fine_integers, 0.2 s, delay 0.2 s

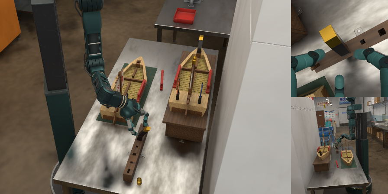R 233 -288 116, 31 -15 -94, -95 -8 -30, 61, tips 0 -39 152, 34 20 152, -33 19 152. Base. Camera -35 -1452 1294, 19 74 -64, 97 -23 2
23331,-28787,11620,-21783,20552,-5143,6121,0,-3906,15201,3379,1951,15218,-3345,1931,15242,0,0,0

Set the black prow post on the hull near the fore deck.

23472,-28817,11018,-21814,20554,-5167,6163,0,-3963,15197,3398,1938,15212,-3386,1973,15245,-1,0,-1
